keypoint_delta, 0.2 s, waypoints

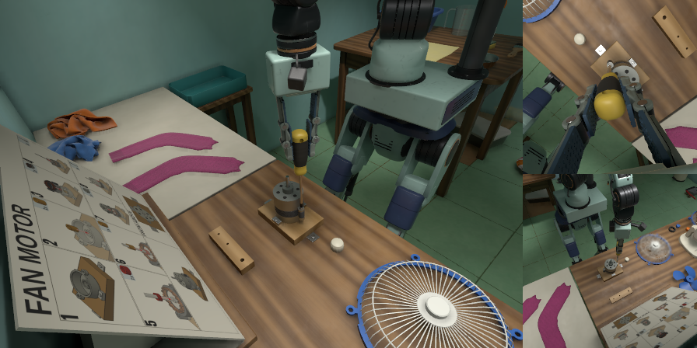R 43 335 494, 0 100 -3, -98 0 -18, 31. Base. Camera 1338, -6 63 78, 100 10 0

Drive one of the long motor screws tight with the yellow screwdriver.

R503502500484500478507500522
